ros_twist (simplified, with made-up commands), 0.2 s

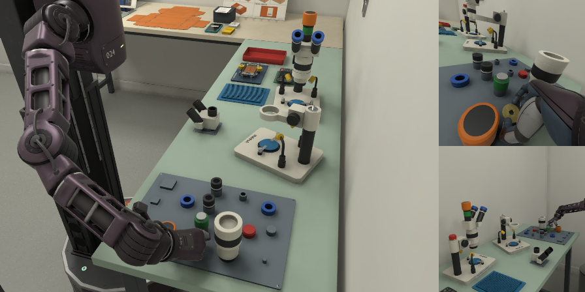R 464 -369 8, -23 41 -88, 87 50 0, 17, tips 13 18 91, 14 59 92, 5 37 54, -8 36 48, -18 35 43. Base. Camera 672 -836 651, -23 78 -59, 96 28 0

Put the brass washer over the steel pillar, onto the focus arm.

twist: {linear: {x: -0.008, y: -0.013, z: 0.071}, angular: {x: 0.00, y: 0.00, z: -0.18}}
gripper: {position: 0.014}
thumb: {thumb_x: 0.000, thumb_y: 0.000, thumb_z: 0.000}
index: {index_x: 0.000, index_y: 0.000, index_z: 0.000}
middle: {middle_x: 0.000, middle_y: -0.003, middle_z: 0.007}
ring: {ring_x: 0.000, ring_y: 0.000, ring_z: 0.005}
little: {little_x: 0.003, little_y: -0.001, little_z: 0.008}
cmd_vel: {linear: {x: 0.000, y: 0.000}, angular: {z: 0.00}}
